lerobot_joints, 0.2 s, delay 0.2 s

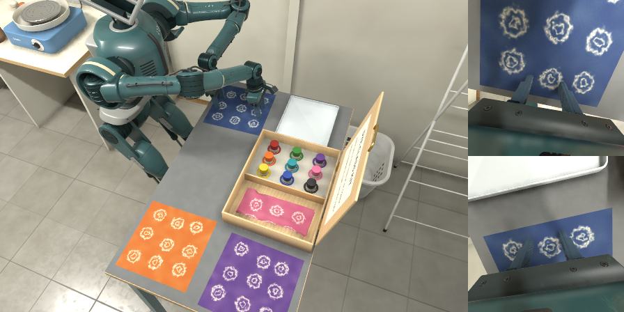R joints 96 -14 -119 61 -80 64 -108, 502 116 15, 18 0 -98, 3 -100 0, 52. L joints 85 38 -105 134 -116 82 -78, 316 112 15, 17 1 -99, 3 -100 0, 51. Torso joints 352. Base. Camera 830 -899 1091, -26 55 -79, 93 36 -5
{"right_j1.pos": 95.9, "right_j2.pos": -13.7, "right_j3.pos": -118.6, "right_j4.pos": 60.7, "right_j5.pos": -79.6, "right_j6.pos": 63.8, "right_j7.pos": -108.4, "right_grip.pos": 47, "left_j1.pos": 84.8, "left_j2.pos": 37.9, "left_j3.pos": -105.5, "left_j4.pos": 134.3, "left_j5.pos": -115.9, "left_j6.pos": 81.7, "left_j7.pos": -78.5, "left_grip.pos": 47, "t1.pos": 352.0, "forward.pos": 0.0, "left.pos": 0.0, "turn_left.pos": 0.0}

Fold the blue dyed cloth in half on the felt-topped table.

{"right_j1.pos": 95.2, "right_j2.pos": -14.2, "right_j3.pos": -118.7, "right_j4.pos": 59.6, "right_j5.pos": -79.3, "right_j6.pos": 64.1, "right_j7.pos": -109.0, "right_grip.pos": 43, "left_j1.pos": 84.6, "left_j2.pos": 37.5, "left_j3.pos": -105.7, "left_j4.pos": 133.7, "left_j5.pos": -115.8, "left_j6.pos": 81.8, "left_j7.pos": -78.6, "left_grip.pos": 42, "t1.pos": 351.7, "forward.pos": 0.0, "left.pos": 0.0, "turn_left.pos": 0.0}
